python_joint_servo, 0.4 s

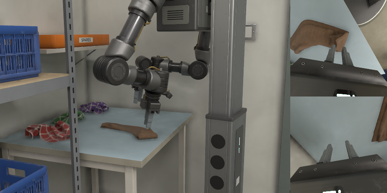R joints 2 -1 -13 100 -38 -93 42, 424 -127 882, 17 3 -98, -16 99 0, 42. L joints 18 34 -115 121 60 -78 100, 184 167 850, 23 -6 -97, -72 66 -21, 22. Torso joints 945. Base. Camera -558 1397 1236, 51 -84 -18, -85 -52 -1
right.servo_j([0.033, -0.026, -0.221, 1.748, -0.665, -1.619, 0.725])
right.gripper.move(0.042)
left.servo_j([0.321, 0.601, -2.006, 2.105, 1.041, -1.361, 1.739])
left.gripper.move(0.022)
torso.move(0.945)
base.move(0.000, 0.000, 0.000)

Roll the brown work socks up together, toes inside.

right.servo_j([0.033, -0.028, -0.218, 1.749, -0.666, -1.622, 0.721])
left.servo_j([0.447, 0.546, -2.281, 2.095, 1.316, -1.324, 1.705])
